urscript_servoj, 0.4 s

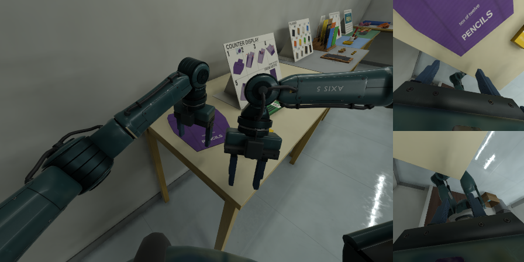R joints 107 55 -107 122 -58 84 -95, 299 -175 951, -39 17 -91, -38 -92 -1, 46. L joints 74 -13 -58 59 56 -110 19, 492 -97 935, -1 0 -100, -67 -74 0, 86. Torso joints 349. Base. Camera 112 -19 1287, 75 -17 -64, -22 -98 0
servoj([1.8759, 0.9600, -1.8715, 2.1345, -1.0120, 1.4577, -1.6639]) # right
rq_move(149) # right
servoj([1.2868, -0.2210, -1.0101, 1.0315, 0.9849, -1.9246, 0.3268]) # left
rq_move(56) # left
set_torso([0.349])
set_base([0.000, 0.000, 0.0000])

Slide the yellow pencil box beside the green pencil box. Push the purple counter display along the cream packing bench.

servoj([1.8766, 0.9609, -1.8712, 2.1364, -1.0122, 1.4571, -1.6627]) # right
servoj([1.2866, -0.2206, -1.0103, 1.0340, 0.9848, -1.9259, 0.3284]) # left
set_base([-0.002, -0.038, 0.0640])
